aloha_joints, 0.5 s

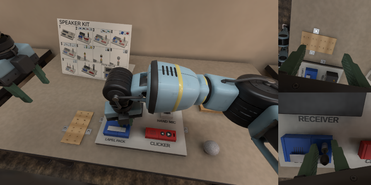R joints 112 0 -90 93 -99 90 78, 414 89 58, 1 0 -100, 26 -96 0, 25. L joints 133 73 -85 120 102 -103 -42, 415 360 212, 0 0 -100, 100 0 0, 69. Torso joints 362. Base. Camera 207 10 480, 66 9 -75, 13 -99 0
[2.322, 1.274, -1.477, 2.087, 1.781, -1.804, -0.726, 0.63, 1.963, -0.006, -1.570, 1.630, -1.719, 1.579, 1.368, 0.23, 0.362, 0.000, 0.000, 0.000]

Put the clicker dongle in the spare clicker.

[2.321, 1.273, -1.477, 2.087, 1.781, -1.804, -0.726, 0.63, 2.018, -0.001, -1.514, 1.645, -1.661, 1.632, 1.374, 0.23, 0.362, 0.000, 0.000, 0.000]
